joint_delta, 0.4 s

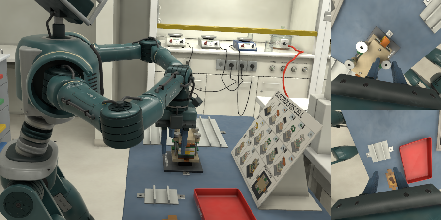R joints 83 66 -74 127 94 -99 -22, 356 -258 171, 0 0 -100, 99 -13 0, 42. L joints 94 16 -97 97 -86 84 -169, 420 5 124, 0 0 -100, -94 -34 0, 33. Torso joints 387. Base. Camera 128 -1343 619, 17 94 -29, 99 -16 5

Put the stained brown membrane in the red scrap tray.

R500501500501499500500538 L538552528537539536557510 B500500500
